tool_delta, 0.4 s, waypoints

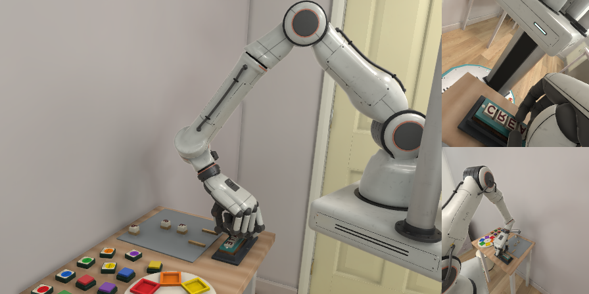R 69 498 945, 0 100 1, 92 0 -40, 5, tips 24 47 149, 26 86 150, 9 61 98, -14 57 88, -30 57 79. Base. Camera 1326, 1 24 97, 100 -6 0

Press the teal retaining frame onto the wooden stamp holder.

R500501490500499500495t502507501i501494502m500500493r500501494l500502495 B500500500
